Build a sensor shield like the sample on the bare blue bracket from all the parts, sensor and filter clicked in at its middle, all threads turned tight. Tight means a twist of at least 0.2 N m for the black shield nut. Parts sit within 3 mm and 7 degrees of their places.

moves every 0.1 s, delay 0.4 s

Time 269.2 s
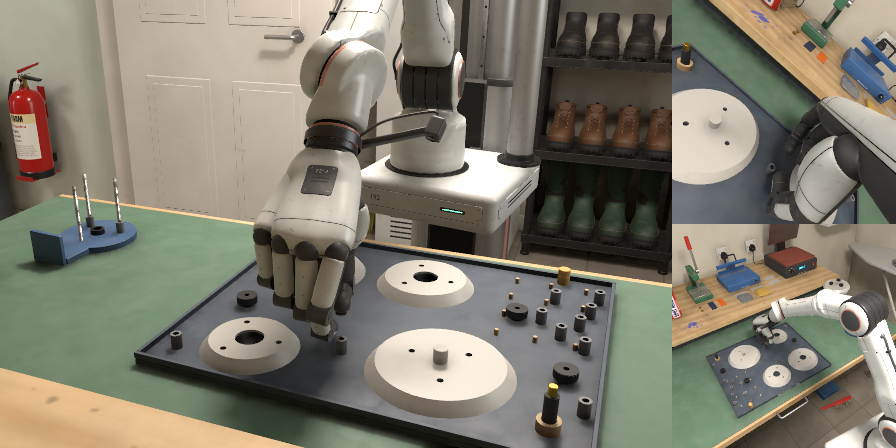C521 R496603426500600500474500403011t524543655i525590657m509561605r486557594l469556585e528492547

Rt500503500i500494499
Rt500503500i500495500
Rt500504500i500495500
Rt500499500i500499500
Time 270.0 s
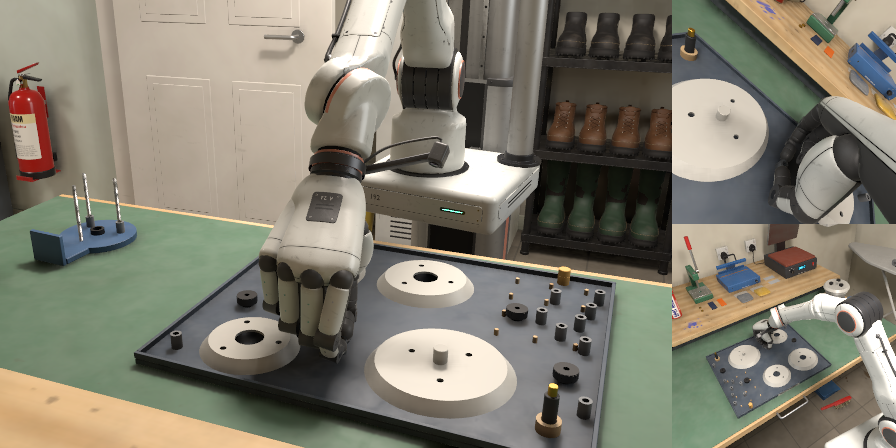C521 R497610425500600500474500403000t524549655i526580658m509561605r486557594l469556585e527494544

Rm500500496r500500496l501501496
Rm500500496r500501496
Rm500500496r500501496l500501497
Rm500500496r500501496l500501497
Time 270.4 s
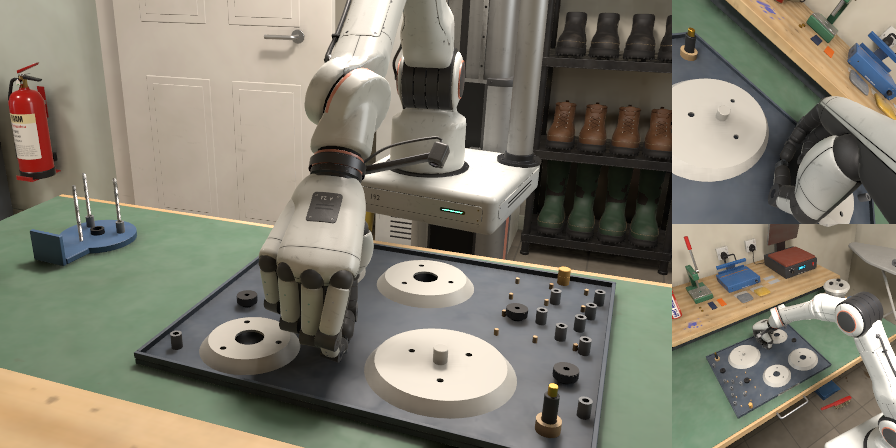C521 R497610425500600500474500403000t525550654i526579656m509561600r486557589l470556581e527494544

hold
Rm500501497r499502498l500501498
R500493501
R500481502
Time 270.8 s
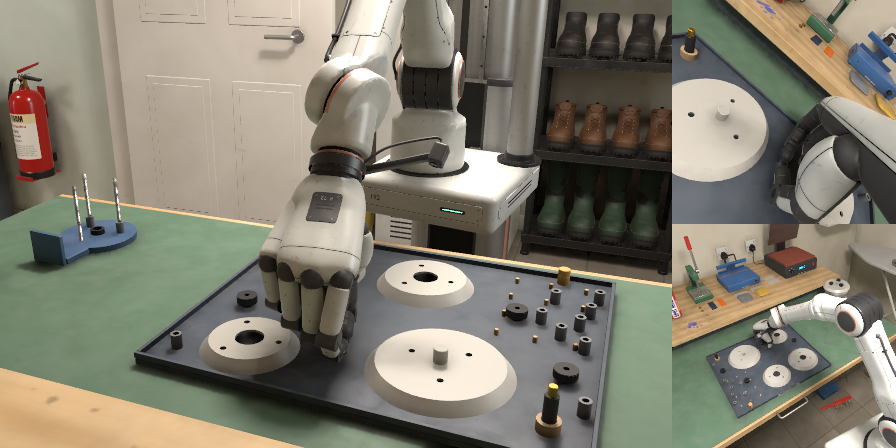C521 R497610425500600500474500403000t524550654i526579656m509562595r486558584l470558576e527494544

R496468504500499500500r500501499
R489461509500498500500
R479465518500496500500
R467478527500493499500
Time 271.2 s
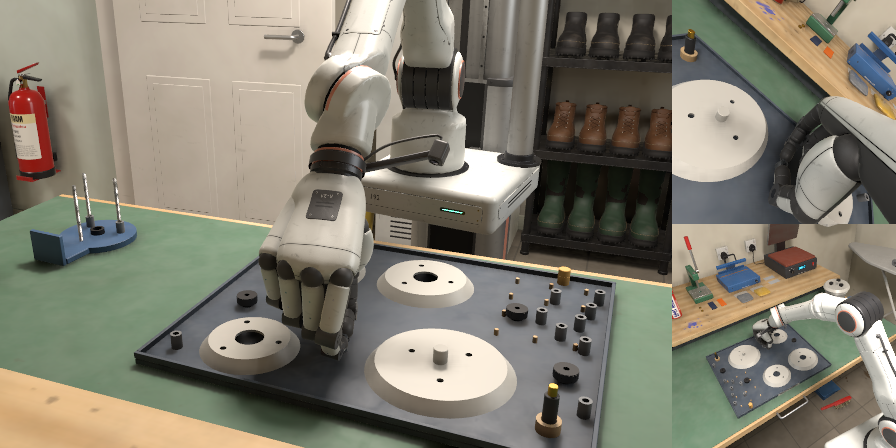C521 R497607425500600500474500403000t524550654i526579656m509563592r486559582l469559575e528493546

R459490533500492499500
R455495535500492499500
R456495535501492500500
R457495535501492500500
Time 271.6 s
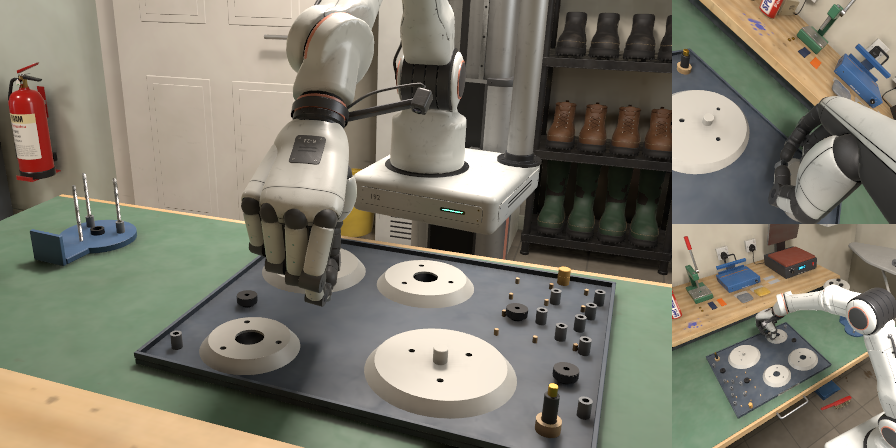C521 R489593432500600500480500402000t524550654i526579656m509563592r486560582l469559574e526487554

R457494535501492499500
R456494535501492499500
R456495535501492500500
R457495535501492500500
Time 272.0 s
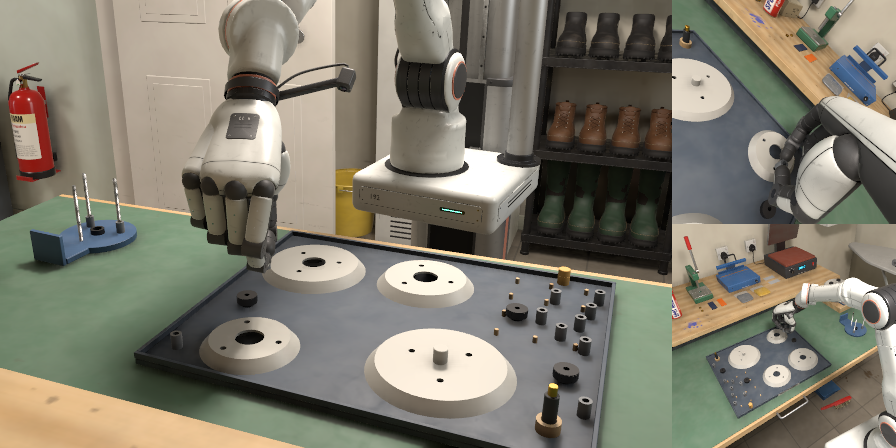C521 R470591447500600499492499400000t524550654i526579656m509563592r486560582l469559574e519486560

R458495534501492499500
R456495535501491499500
R456496535501492500500
R457495535501492500500
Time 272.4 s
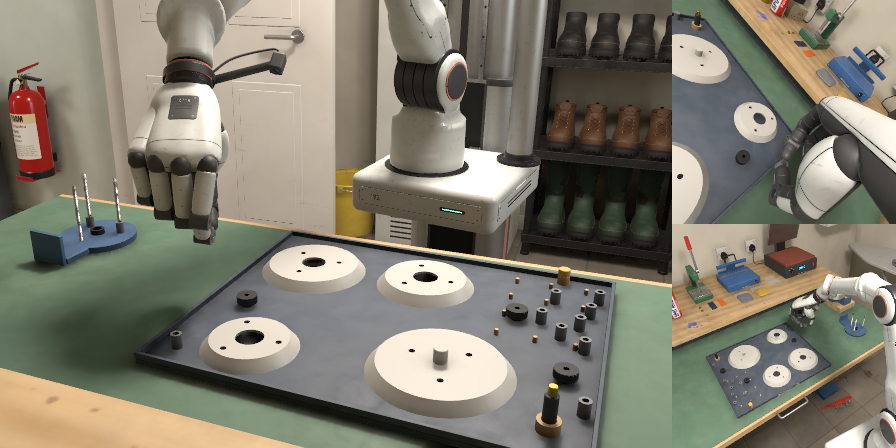C521 R452589461500600499505499400000t524550654i526579656m509563592r486560582l469559574e511487564

R457495535501492500500
R457495535501492499500
R458495534501492499500
R457495534501492500500
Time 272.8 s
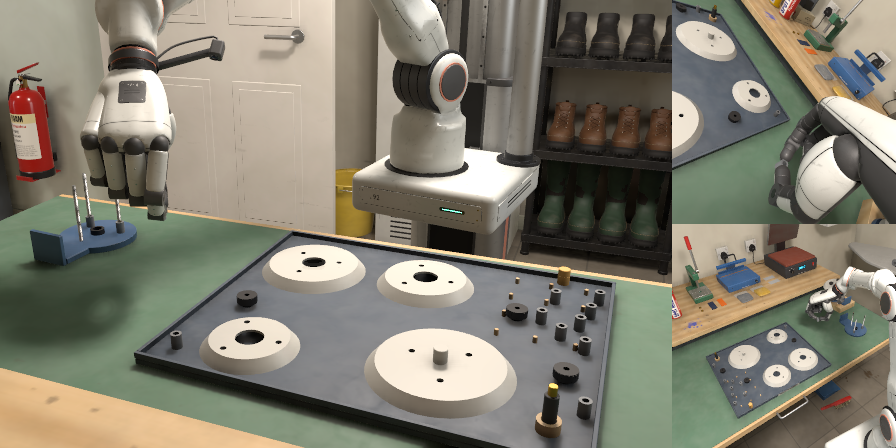C521 R433587476500600499518499402000t524550654i526579656m509563592r486560582l469559574e501491567

R458496534501492500500
R458496534501492500500
R463496530501493500500
R472497523502495500500
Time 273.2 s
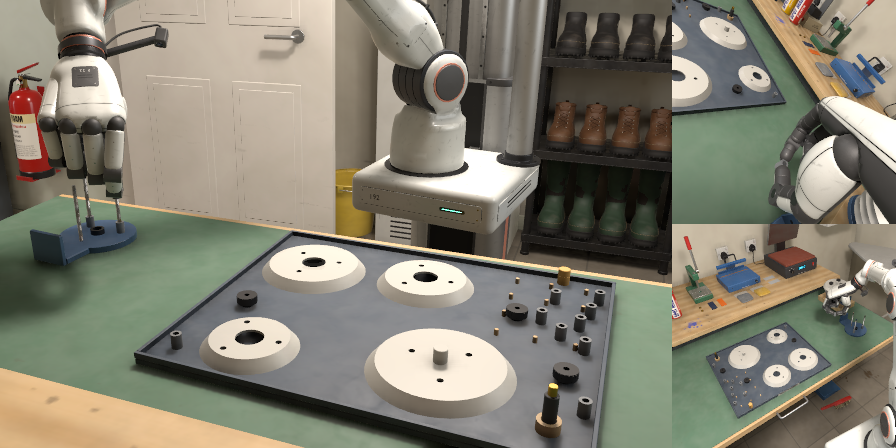C521 R414584490501600498530498405000t524550654i526579656m509563592r486560582l469559574e488500569

R483499515502497500500
R493500507
hold
hold
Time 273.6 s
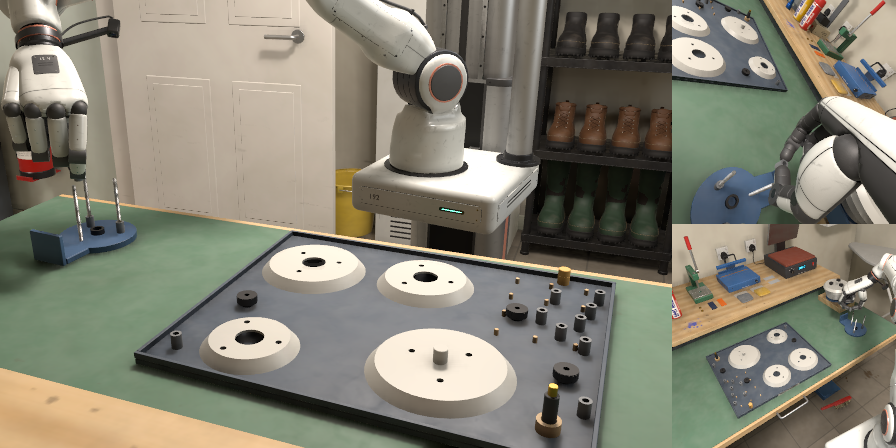C521 R398583503501600498540498408000t524550654i526579656m509563592r486560582l469559574e476513571

hold
R502499500500500500500
R503501501499500500500
R503503501
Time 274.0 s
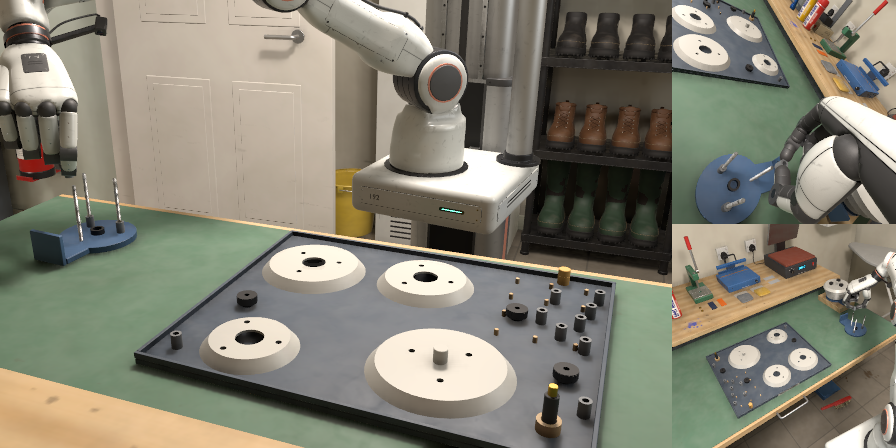C521 R396583505501600500541499409000t524550654i526579656m509563592r486560582l469559574e473516571

R503504502498500500500
R503504501
R502504501499500500500
R502503500
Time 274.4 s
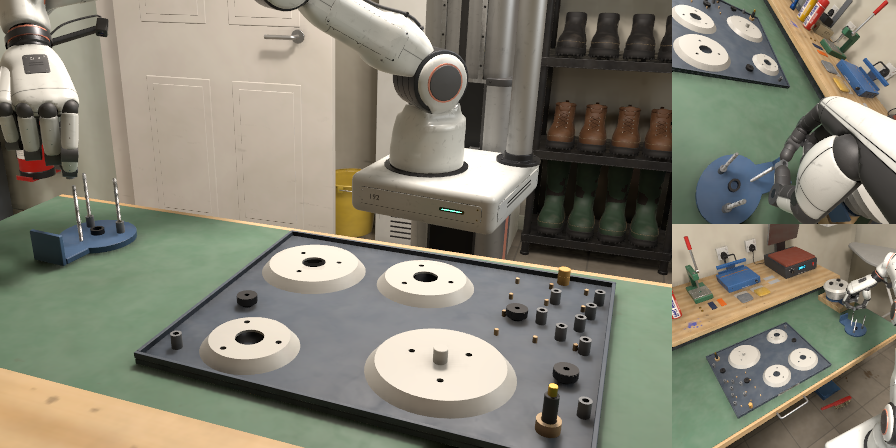C521 R397584505501600499541498409000t524550654i526579656m509563592r486560582l469559574e474515571

R501504501
R501504501
R501503500
R501502500
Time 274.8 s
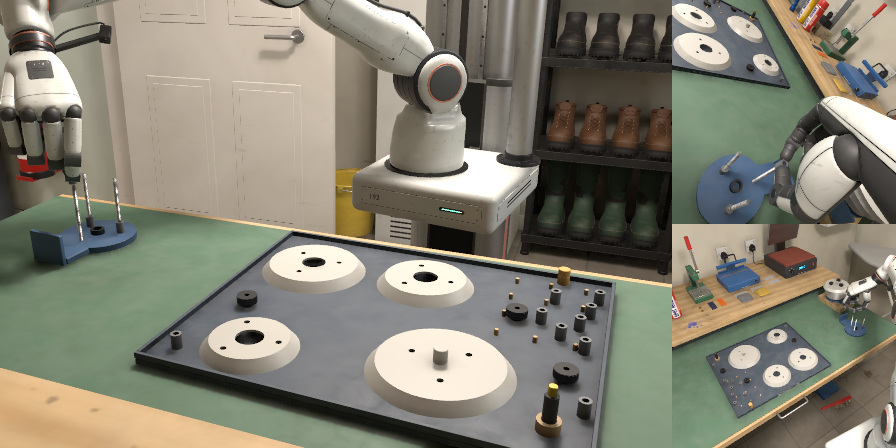C521 R397586505501600497541497409000t524550654i526579656m509563592r486560582l469559574e474514572

hold
hold
hold
R502511501
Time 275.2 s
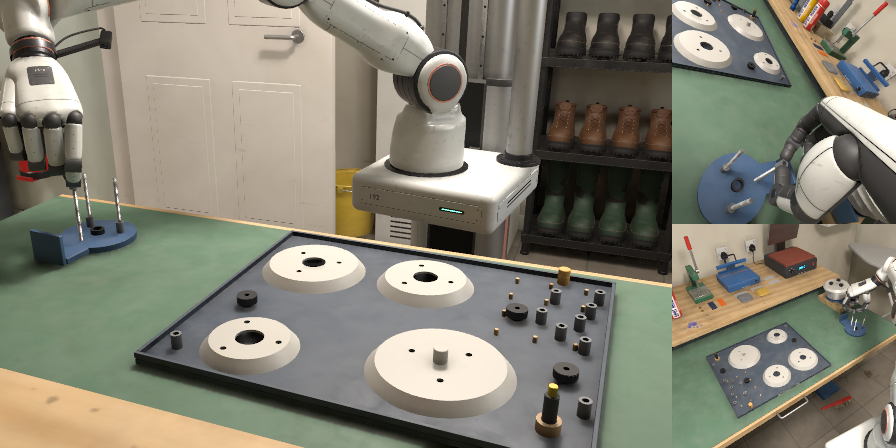C521 R397588505501600497541497409000t524550654i526579656m509563592r486560582l469559574e474514572

R502525501
R501535500
R501537500
R501533501
R501526501
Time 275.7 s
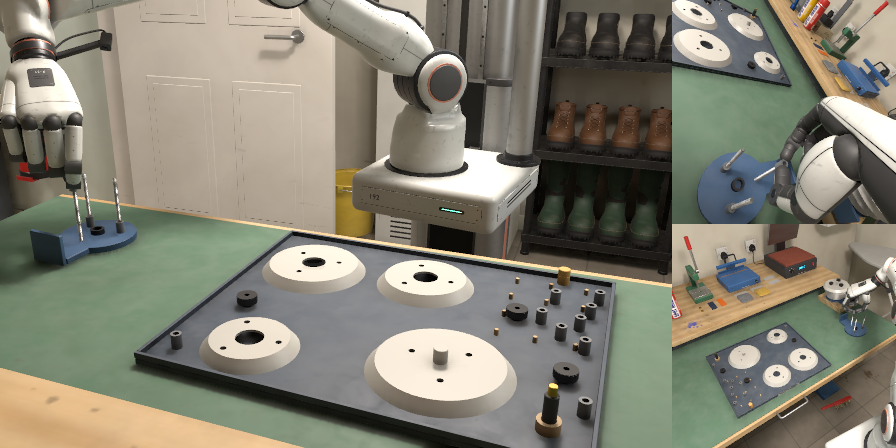C521 R397591505501600497541497409000t524550654i526579656m509563592r486560582l469559574e474515571

R501513501t502503499m500501500
R501503500
hold
hold
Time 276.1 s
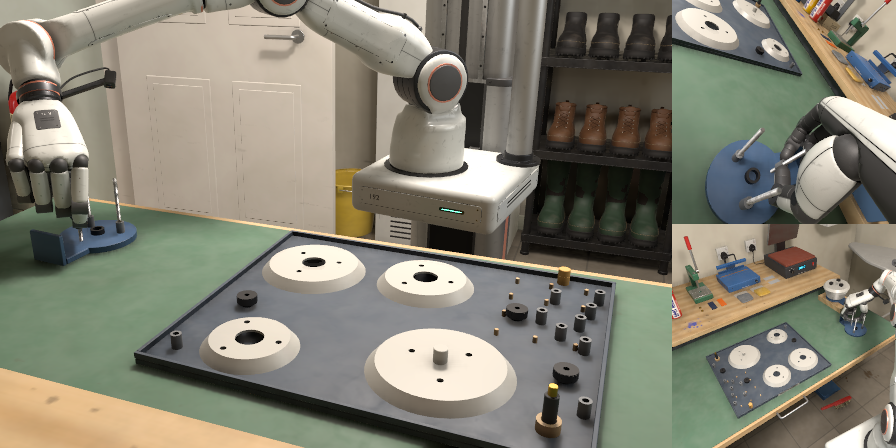C521 R397606505502600497541497409000t524550654i526579657m509563592r486560582l469559574e472519571

Rt500502499i500498499
Rt499500500i500499500
Rt500499500i500501500
Rt500498500i500502500
